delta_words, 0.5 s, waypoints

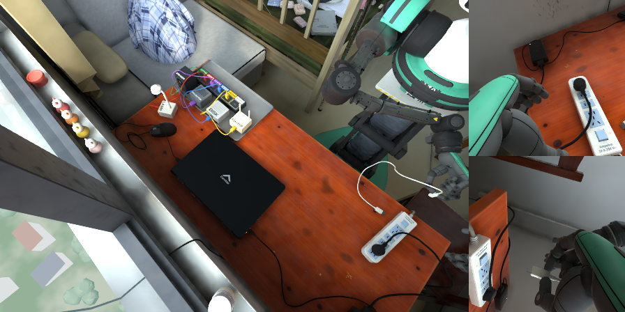R 585 722 179, -60 42 -68, 75 -1 -66, 2, tips 18 34 106, 20 57 108, 7 45 62, -10 43 56, -22 42 51. L 604 717 43, -27 93 25, 71 1 70, 80, tips 15 1 124, 21 -94 125, 4 -95 125, -13 -95 122, -28 -95 106. Base. Camera 878, -3 91 41, 100 3 0

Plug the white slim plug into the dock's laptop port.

R right 0 tipaway 0 close 2t501512494i502486490m500499501r500500500l501499501 L open 1i500500500m500500500r500500500l500500500 B507475494
